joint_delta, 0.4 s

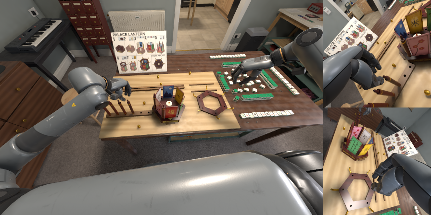R joints -13 76 27 109 107 -80 -45, 452 -443 267, 1 0 -100, 57 82 1, 11, tips 17 33 123, 25 60 125, 6 60 124, -13 40 67. L joints 21 57 -33 137 42 -74 34, 488 123 210, 2 -1 -100, -86 50 -2, 19, tips 16 -29 124, 25 -64 124, 6 -64 124, -13 -41 67. Torso joints 646. Base. Head -8 58. Camera 119 -10 646, 53 -8 -84, -14 -99 0

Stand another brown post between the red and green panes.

R500500500500500500500499t500500500i500499500m500499500r500500500 L491492481488480513498499t500500500i500500500m500500500r500500500 B500500500
